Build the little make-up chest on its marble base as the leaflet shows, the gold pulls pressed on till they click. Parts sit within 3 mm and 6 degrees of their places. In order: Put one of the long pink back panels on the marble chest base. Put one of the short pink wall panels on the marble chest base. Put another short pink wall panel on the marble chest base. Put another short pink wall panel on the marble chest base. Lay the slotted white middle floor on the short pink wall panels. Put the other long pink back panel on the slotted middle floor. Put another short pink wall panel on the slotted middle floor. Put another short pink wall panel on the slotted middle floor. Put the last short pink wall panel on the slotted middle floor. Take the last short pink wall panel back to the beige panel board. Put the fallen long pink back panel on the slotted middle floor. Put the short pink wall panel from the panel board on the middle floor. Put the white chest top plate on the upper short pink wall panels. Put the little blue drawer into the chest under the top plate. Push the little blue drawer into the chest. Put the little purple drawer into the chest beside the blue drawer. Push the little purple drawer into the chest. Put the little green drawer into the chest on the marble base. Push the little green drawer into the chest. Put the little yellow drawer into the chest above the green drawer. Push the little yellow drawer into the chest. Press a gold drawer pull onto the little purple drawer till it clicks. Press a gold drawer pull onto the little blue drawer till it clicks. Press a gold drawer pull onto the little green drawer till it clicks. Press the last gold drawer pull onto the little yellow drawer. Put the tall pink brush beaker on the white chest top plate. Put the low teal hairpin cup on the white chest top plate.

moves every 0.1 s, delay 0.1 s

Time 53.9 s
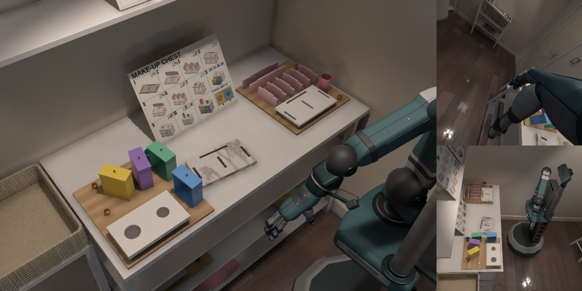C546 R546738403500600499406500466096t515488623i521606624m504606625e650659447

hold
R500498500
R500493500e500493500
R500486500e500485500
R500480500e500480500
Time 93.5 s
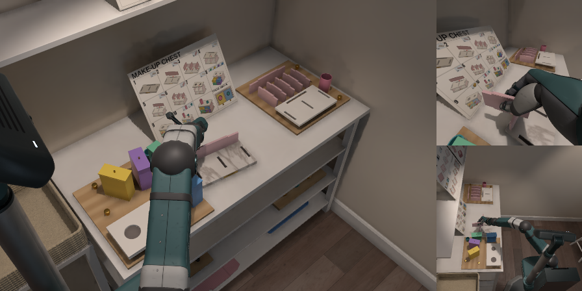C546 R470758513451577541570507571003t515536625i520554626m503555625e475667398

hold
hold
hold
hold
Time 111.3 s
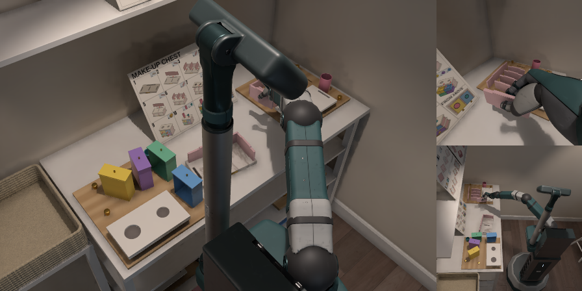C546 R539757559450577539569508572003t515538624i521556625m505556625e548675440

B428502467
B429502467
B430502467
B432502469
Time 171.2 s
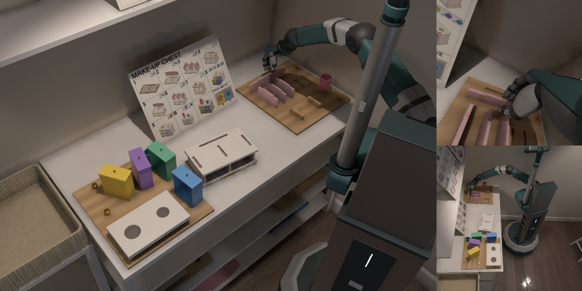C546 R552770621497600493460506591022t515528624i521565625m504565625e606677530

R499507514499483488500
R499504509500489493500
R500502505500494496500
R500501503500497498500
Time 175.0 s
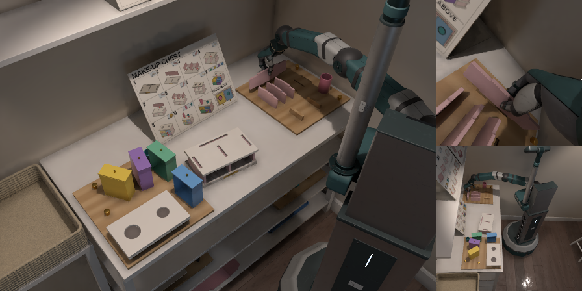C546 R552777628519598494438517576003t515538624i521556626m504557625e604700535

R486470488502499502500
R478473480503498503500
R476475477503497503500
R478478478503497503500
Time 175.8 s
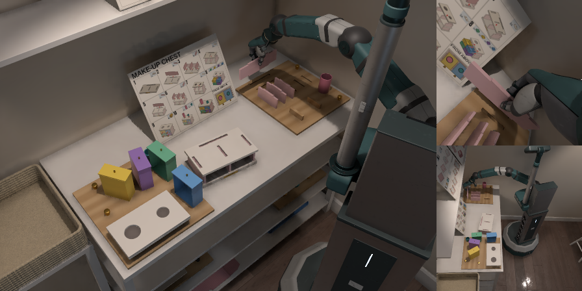C546 R539757616513599501434508574003t515538624i521556626m504557625e601676526

R500499499
hold
hold
Rt502513496i499488495 B496500499
B489500498
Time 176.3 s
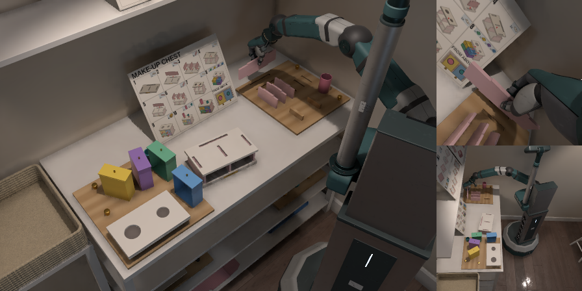C546 R539757615513599501433508574003t515538624i521556626m504557625e601675526

B480500497
B472500496
B465500495
B459500493
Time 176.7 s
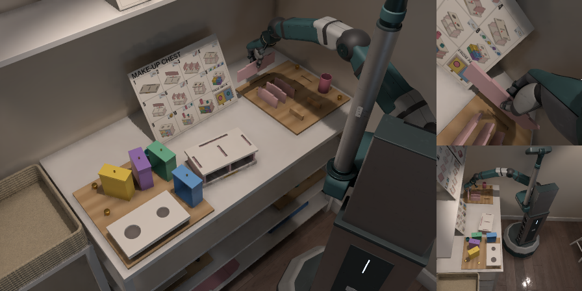C546 R536757610513599501434508575003t515538624i521556625m504557625e597675519

B453500491
B446500490
B441501489
B438501488
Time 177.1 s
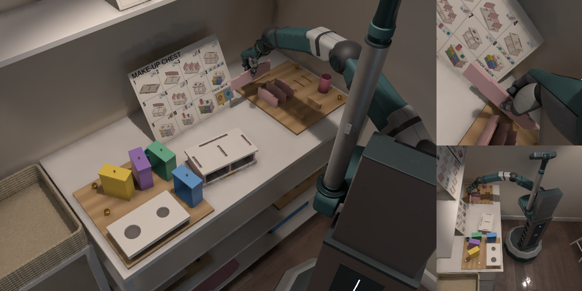C546 R530757595513599500436508577003t515538624i521556625m504557625e588675503

B434501488
B432501488
B431501488
B431501488
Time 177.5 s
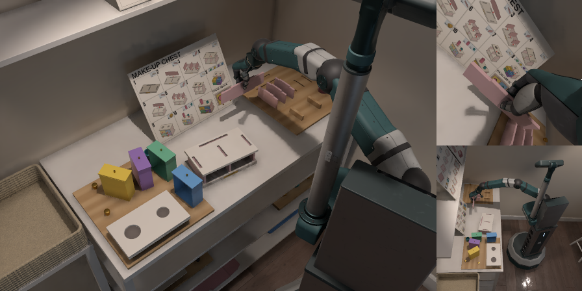C546 R520757574513599500439508579003t515538624i521556625m504557625e575675480

B431501487
B432501488
B434501489
B438501489
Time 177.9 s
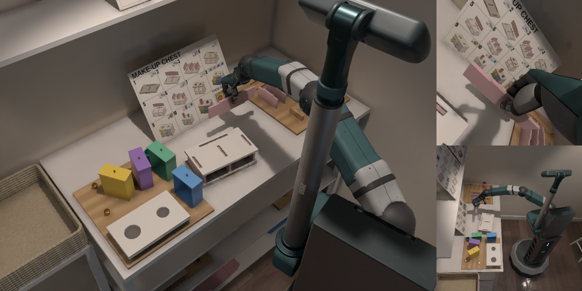C546 R509757553513599499442508581003t515538624i521556625m504557625e561675456

B443500490
B447500491
B453500490
B460500491
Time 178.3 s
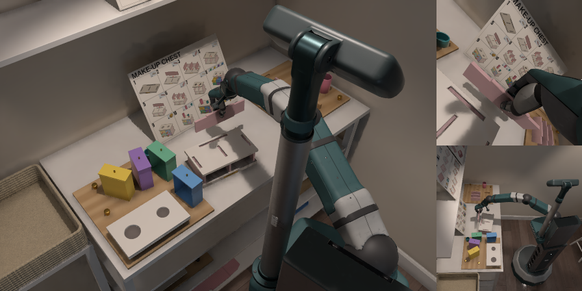C546 R499757534513599499445508583003t515538624i521556625m504557625e547675437

B467500493
B474500494
B481500496
R501500501 B489500498
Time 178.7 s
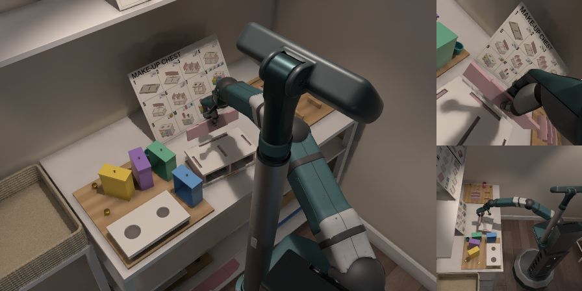C546 R493757524513599499447508584003t515538624i521556625m504557625e539675425

hold
hold
R504501501501501501500 B500500500
R505503501503502502500
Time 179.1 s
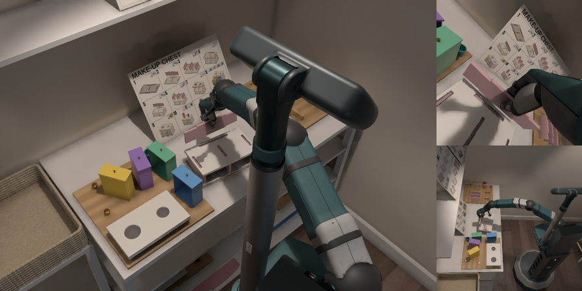C546 R492757523513599499447508584003t515538624i521556625m504557625e537675423

R505509500503502502500
R504515501502501502500
R503514501501501501500
R501509500
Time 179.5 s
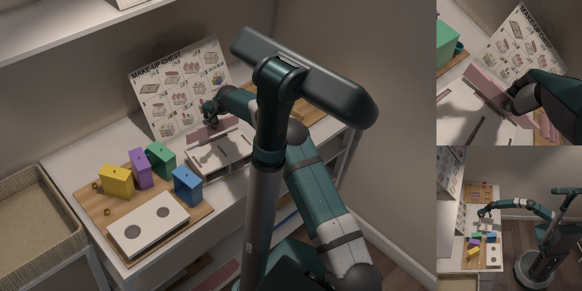C546 R493761523510599502449503586003t515538624i521556625m504557625e538675423

R500504500
R500502500
hold
hold
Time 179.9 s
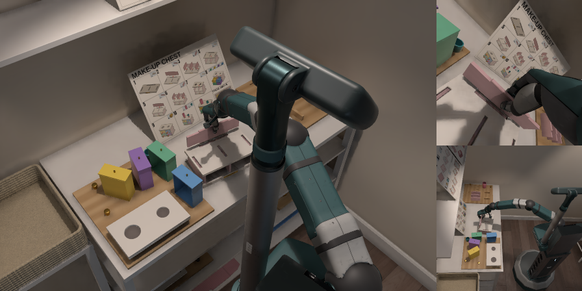C546 R494764523510600502449503586003t515538624i521556625m504557625e538676424

R500504499
R500510499
R500510500
R500507500
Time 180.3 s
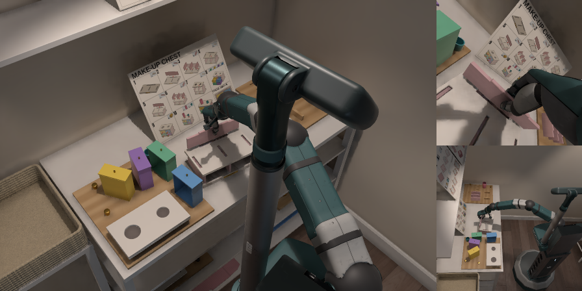C546 R494766523510600502449503586003t515538624i521555625m504557625e538677424

R501505499
R501505499
R500503500t501513496i499488495m501494497
hold
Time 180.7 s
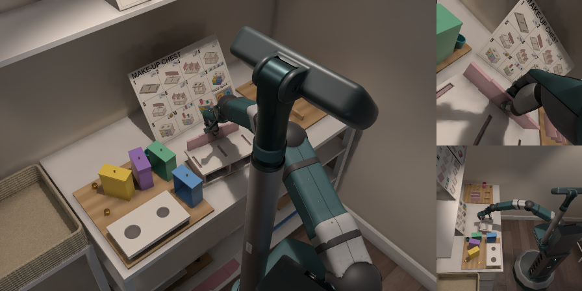C546 R494769523510600502449503586003t515538624i521556625m504557625e538678425

hold
R500501500t501510496i500491496m500496498
Rt500503499i500497499m500499499
Rt500499500i500501500m500501500
Rt500497500i500503500m500504500
Rt500495500i500505500m500505500
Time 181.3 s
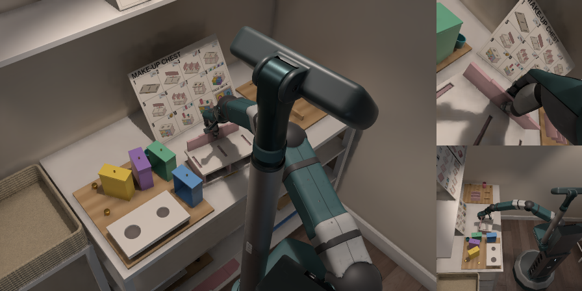C546 R494769523510600502449503586006t515536624i521556625m504557625e538679425

Rt500489500i500512500m500510500
Rt500492500i500510500
Ri500506500
hold
